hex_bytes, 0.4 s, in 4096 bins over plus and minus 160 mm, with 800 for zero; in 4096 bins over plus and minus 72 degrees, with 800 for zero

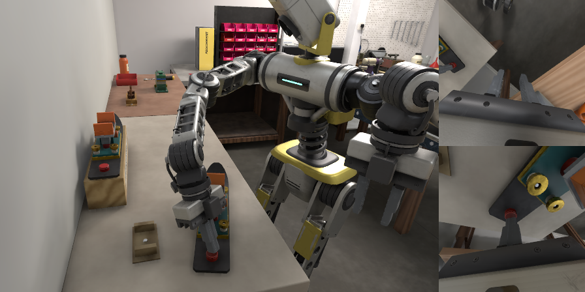R 2 470 492, 29 93 -23, 61 0 79, 0. L 265 298 402, 1 100 1, 75 0 -66, 34. Base. Camera 514, 1 42 91, 100 -3 0

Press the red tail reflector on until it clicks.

81780284B800800800FF1800800800800800800B07800800800
